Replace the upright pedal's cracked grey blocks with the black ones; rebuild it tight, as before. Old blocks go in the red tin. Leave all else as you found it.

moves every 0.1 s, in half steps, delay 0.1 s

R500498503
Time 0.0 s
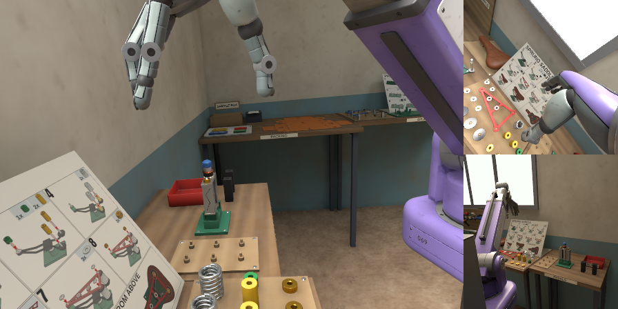C515 R496505318500600500403500477093t515490622i521603619m504605623r487605619l472601598e539471336

hold
B498500500
R501500501 B496500500
B495499500
B494499500
B492499500
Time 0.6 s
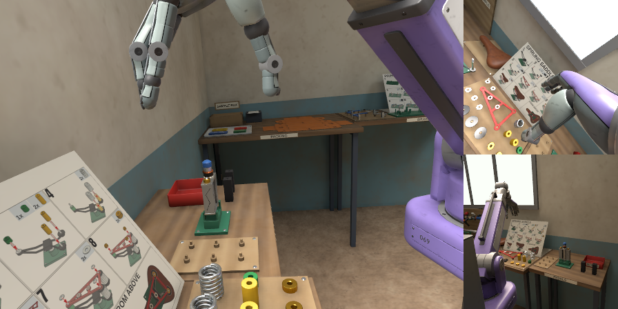C515 R497505319500600500403500477093t515490622i521603619m504605623r487605619l472601598e541471337

B491499500
B490499500
B490499500
B490498500
B490498500
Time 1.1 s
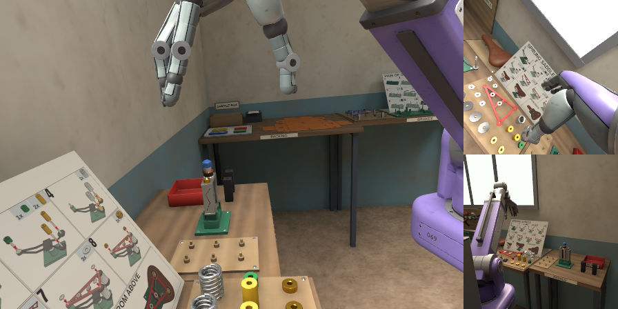C515 R502505320500600500403500477093t515490622i521603619m504605623r487605619l472601598e546471339

B490499500
B491499500
B492499500
B493499500
B495500500
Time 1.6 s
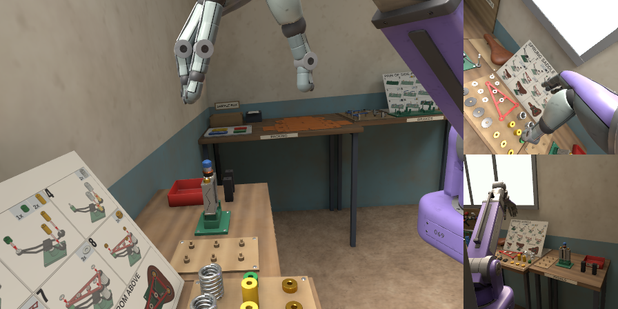C515 R507505322500600500403500477093t515490622i521603619m504605623r487605619l472601598e550471340

B497500500
hold
hold
hold
hold
hold
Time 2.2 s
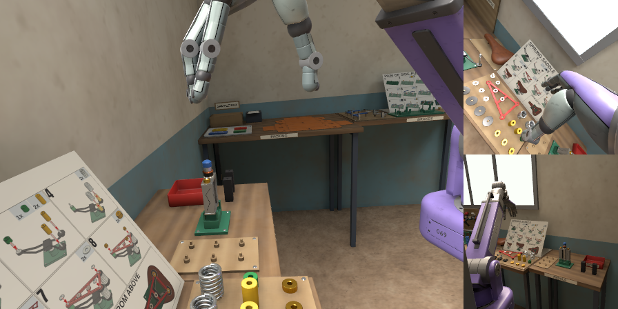C515 R507505322500600500403500477093t515490622i521603619m504605623r487605619l472601598e551471340

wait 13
E498500
E486504
E463510
E433519
E401528
E374536
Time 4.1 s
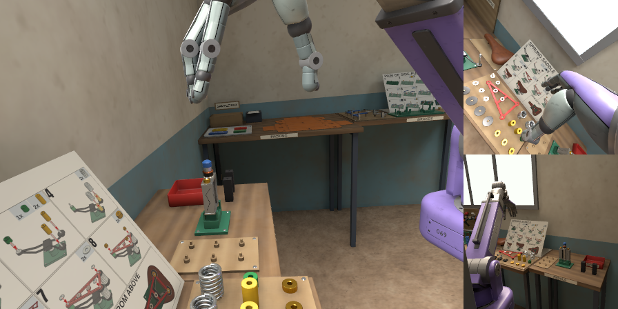C515 R507505322500600500403500477093t515490622i521603619m504605623r487605619l472601598e551471340

E353542
E341545
E336546
E341544
E355541
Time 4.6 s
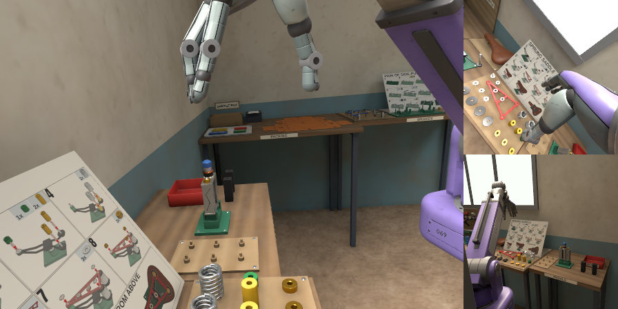C515 R507505322500600500403500477093t515490622i521603619m504605623r487605619l472601598e551471340

E376535
E405527
E439517
hold
hold
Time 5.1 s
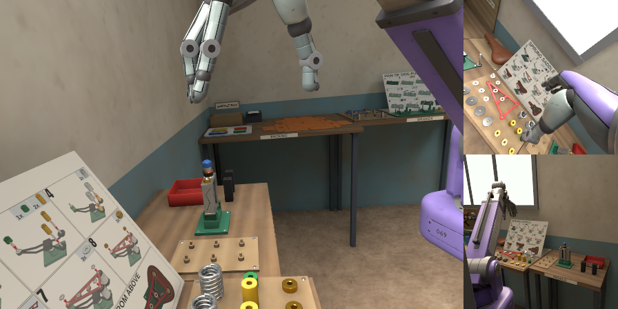C515 R507505322500600500403500477093t515490622i521603619m504605623r487605619l472601598e551471340

hold
hold
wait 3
E506499
E523495
E549489
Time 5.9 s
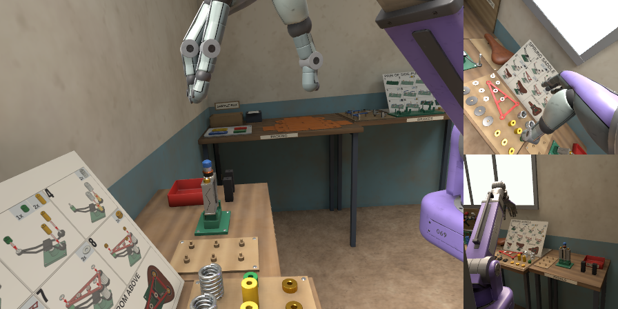C515 R508505322500600500403500477093t515490622i521603619m504605623r487605619l472601598e551471340

E578481
E607475
E631469
E651464
E664461
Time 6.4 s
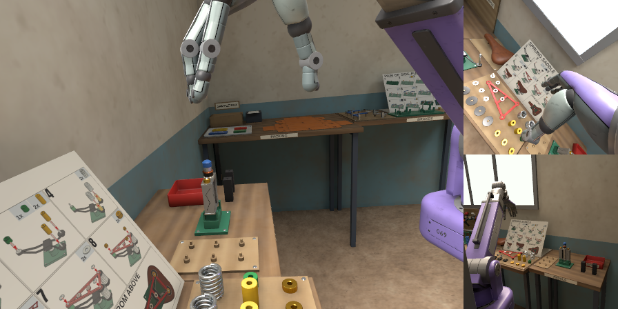C515 R507505322500600500403500477093t515490622i521603619m504605623r487605619l472601598e551471340

E672459
E673459
E666461
E652464
E633469
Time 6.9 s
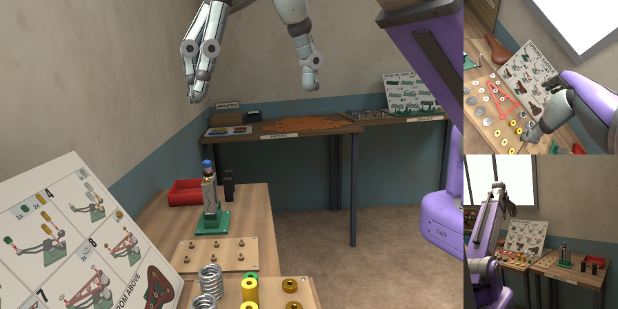C515 R507505322500600500403500477093t515490622i521603619m504605623r487605619l472601598e551471340

E609474
E581481
E550488
hold
hold
